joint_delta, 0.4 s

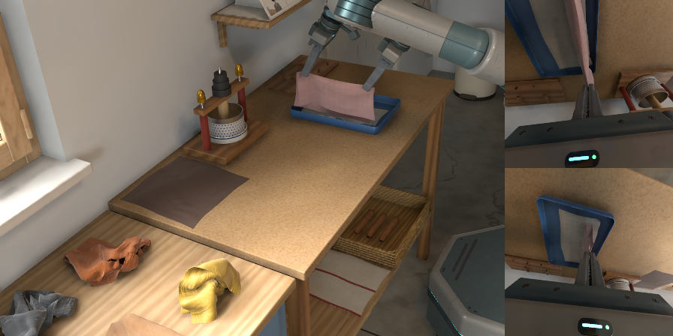R joints 111 -2 -102 115 -107 79 -67, 516 141 134, 51 9 -85, -13 99 3, 2. L joints 118 28 -120 100 85 -66 79, 716 165 156, 43 8 -90, -13 99 3, 2. Torso joints 599. Base. Camera -176 1784 990, 48 -69 -54, -84 -53 -7

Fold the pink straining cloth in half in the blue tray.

R490520500512492487502498 L493482498485508489494498 B500500500
